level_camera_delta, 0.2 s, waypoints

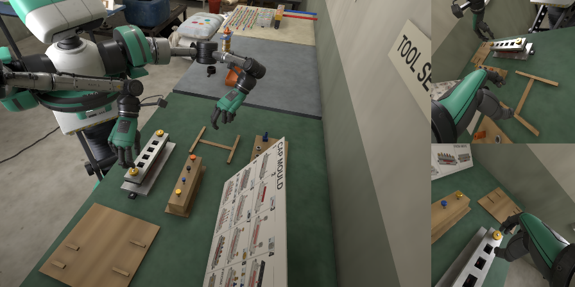R -239 575 515, 0 100 -1, -16 -1 -99, 40, tips 15 19 125, 24 74 125, 6 75 125, -10 40 66, -22 39 59. L 55 567 708, 0 100 1, 80 0 60, 63, tips 15 -8 125, 23 -85 126, 6 -86 126, -10 -40 66, -21 -39 59. Base. Camera 702, 3 70 72, 100 -4 0

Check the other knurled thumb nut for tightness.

R502493513500471500501t500500500i500500500m500500500r500500500l500500500 L500500500500500500499t500500500i501499500m500500500r500500499l500500500 B500500500
